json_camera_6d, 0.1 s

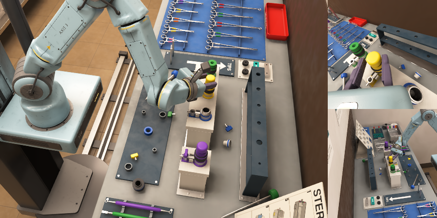R 152 -80 1008, 80 -19 57, 54 63 -55, 38. Base. Camera 917, 0 -63 -77
{"arm": {"position": [0.152, -0.080, 1.008], "rotation": [0.255, -0.749, -0.611, 0.544, 0.634, -0.550], "gripper": 0.038}, "base": [0.000, 0.000, 0.000]}

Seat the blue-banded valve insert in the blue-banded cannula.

{"arm": {"position": [0.139, -0.073, 0.996], "rotation": [0.310, -0.708, -0.635, 0.539, 0.681, -0.496], "gripper": 0.038}, "base": [0.000, 0.000, 0.000]}
